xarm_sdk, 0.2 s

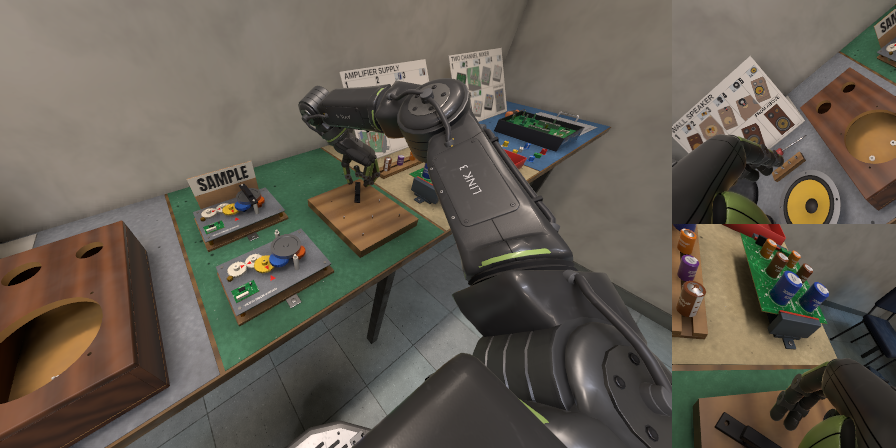R 547 -416 65, 0 0 -100, -61 -79 0, 28, tips 15 25 124, 24 68 126, 6 68 125, -10 40 66, -21 39 59. L 249 346 354, 0 0 -100, -100 0 0, 96, tips 15 12 123, 21 -106 124, 4 -106 125, -13 -107 122, -28 -104 102. Base. Head -33 42. Camera 90 -45 432, 62 -40 -67, -54 -84 0
right.set_servo_cartesian([547.4, -416.1, 64.7, -179.9, -0.1, -37.9])
right.set_gripper_position(249)
right.move_thumb(15.1, 24.9, 124.3)
right.move_index(23.7, 68.2, 125.5)
right.move_middle(6.3, 67.8, 124.8)
right.move_ring(-9.7, 40.1, 66.0)
right.move_little(-20.9, 38.9, 59.3)
left.set_servo_cartesian([249.3, 346.0, 353.5, -179.9, -0.1, -89.9])
left.set_gripper_position(850)
left.move_thumb(15.0, 12.0, 123.1)
left.move_index(21.1, -105.6, 124.2)
left.move_middle(4.0, -106.2, 125.3)
left.move_ring(-12.6, -106.9, 121.5)
left.move_little(-28.2, -104.4, 102.2)
base.move(0.0, 0.0, 0.0)
head.move(-32.9, 42.2)

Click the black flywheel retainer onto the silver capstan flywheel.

right.set_servo_cartesian([548.3, -415.5, 50.6, -179.9, -0.2, -38.3])
right.set_gripper_position(245)
right.move_thumb(15.0, 24.9, 124.3)
right.move_index(23.6, 68.3, 124.9)
right.move_middle(6.3, 67.2, 125.1)
right.move_ring(-9.8, 39.8, 66.5)
right.move_little(-21.4, 38.6, 59.2)
left.set_servo_cartesian([249.6, 345.8, 353.5, -179.9, -0.1, -89.9])
base.move(0.0, -0.1, 0.0)
head.move(-32.8, 42.2)
